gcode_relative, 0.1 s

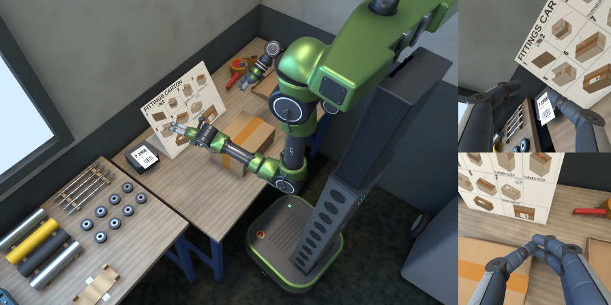R 543 -69 253, 45 21 -87, 42 -91 0, 0, tips 0 -4 145, 12 5 146, -12 4 146. L 566 312 242, 93 21 -30, -16 -50 -85, 39, tips 0 29 145, 12 -27 147, -12 -28 147. Base. Camera -245 797 1368, 41 -41 -82, -70 -71 1

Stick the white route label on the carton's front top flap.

T2 G91 G1 X-1.0 Y3.4 Z-2.6 A0.7 B0.1 C-0.5 S40.0
